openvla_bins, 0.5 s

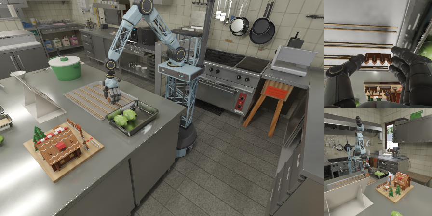R -413 -74 1313, -12 89 43, 79 35 -51, 76, tips 0 -50 176, 30 45 178, 0 50 178, -30 45 178. Base. Camera 794, 3 -82 -57

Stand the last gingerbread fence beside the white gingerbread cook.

128 125 82 128 128 128 103 128 128 128 128 128 128 128 128 128 128 128 128 128 128 128
